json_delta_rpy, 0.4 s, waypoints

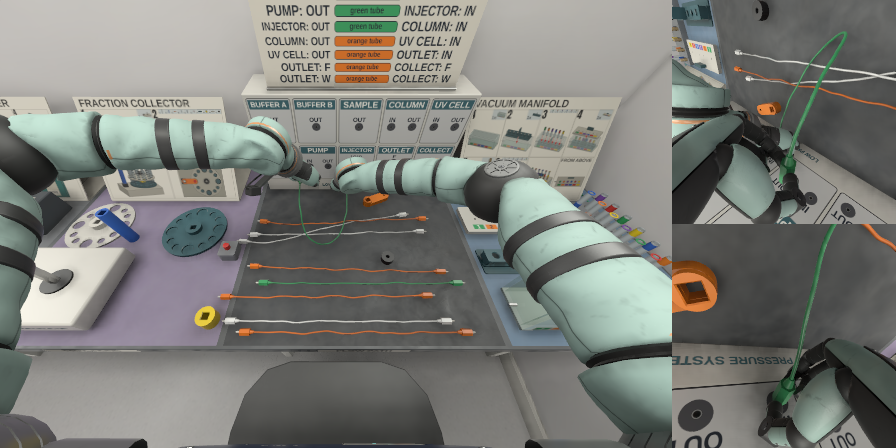R 697 -27 921, 94 -24 -25, -3 66 -75, 10, tips 15 23 91, 14 55 92, 6 36 62. L 569 89 1015, 71 31 -63, 0 90 43, 3, tips 15 -27 91, 15 -49 92, 6 -38 53. Base. Head 0 46. Camera 126 1 1388, 62 0 -79, 0 -100 0

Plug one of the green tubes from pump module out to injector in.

{"right": {"position": {"x": -24.6, "y": 0.9, "z": 0.1}, "rotation": {"roll": 22.1, "pitch": -0.9, "yaw": -1.0}, "grip": 0.13, "thumb": {"thumb_x": 0.0, "thumb_y": 0.1, "thumb_z": 0.0}, "index": {"index_x": 0.6, "index_y": 0.2, "index_z": 0.0}, "middle": {"middle_x": 0.0, "middle_y": 0.2, "middle_z": -0.5}}, "left": {"position": {"x": 0.0, "y": -0.5, "z": 0.1}, "rotation": {"roll": -0.1, "pitch": -0.1, "yaw": 0.0}, "grip": 0.01, "thumb": {"thumb_x": 0.9, "thumb_y": -7.4, "thumb_z": -3.4}, "index": {"index_x": 1.2, "index_y": 6.7, "index_z": -3.6}, "middle": {"middle_x": 0.0, "middle_y": 0.5, "middle_z": 0.6}}, "base": {"forward": 0.0, "left": -0.1, "turn_left": 0.0}}
